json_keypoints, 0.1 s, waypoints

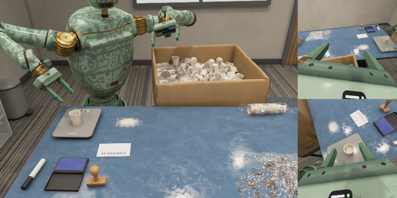R 407 -405 158, 61 36 -71, 51 -86 0, 70. L 497 94 297, 64 -67 -37, -77 -57 -29, 110. Camera 1376 -778 691, -66 57 -50, 67 75 -3
{"right": {"points": [334.2, -447.9, 243.2, 383.9, -366.1, 157.9, 429.9, -443.6, 158.0]}, "left": {"points": [420.0, 174.5, 341.8, 446.5, 56.5, 278.6, 546.6, 130.6, 315.9]}}

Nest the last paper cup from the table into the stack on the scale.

{"right": {"points": [304.4, -466.7, 275.0, 356.5, -386.3, 189.9, 400.3, -465.2, 189.9]}, "left": {"points": [420.4, 174.5, 342.5, 446.9, 56.5, 279.2, 547.0, 130.6, 316.5]}}
